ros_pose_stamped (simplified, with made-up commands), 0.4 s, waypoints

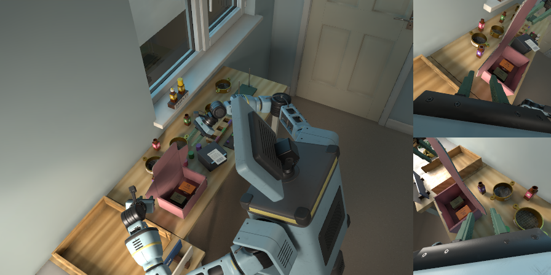R 599 -153 1054, 37 67 -64, 88 -48 -1, 36. L 595 223 1053, 37 -67 -64, -87 -49 1, 36. Base. Camera -121 750 2362, 38 -55 -75, -85 -52 -6
right_pose: {position: {x: 0.5988, y: -0.1527, z: 1.0539}, orientation: {x: -0.781, y: -0.460, z: -0.362, w: 0.216}}
right_gripper: {position: 0.0360}
left_pose: {position: {x: 0.5950, y: 0.2228, z: 1.0535}, orientation: {x: 0.783, y: -0.458, z: 0.362, w: 0.216}}
left_gripper: {position: 0.0356}
base: {forward: 0.0000, left: 0.0000, turn_left: 0.000}

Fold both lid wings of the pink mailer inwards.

right_pose: {position: {x: 0.6155, y: -0.1430, z: 1.0377}, orientation: {x: -0.670, y: -0.609, z: -0.313, w: 0.287}}
left_pose: {position: {x: 0.6103, y: 0.2149, z: 1.0375}, orientation: {x: 0.672, y: -0.607, z: 0.316, w: 0.282}}
base: {forward: 0.0000, left: -0.0001, turn_left: 0.000}
